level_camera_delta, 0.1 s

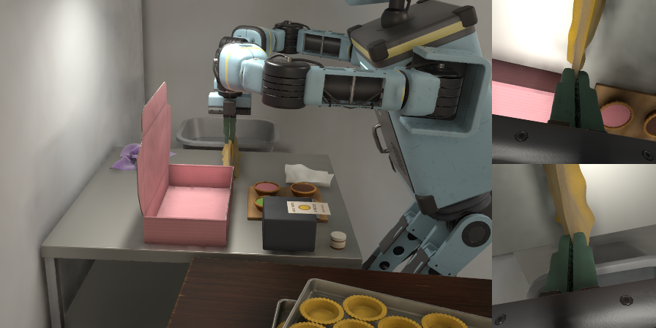R -28 459 1623, -1 100 0, -100 -1 1, 2. L -31 459 1428, 0 100 0, 100 0 -1, 2. Base. Camera 580, 1 35 94, 100 -3 0

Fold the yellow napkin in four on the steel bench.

R493487502500501500498 L492486501500501500498
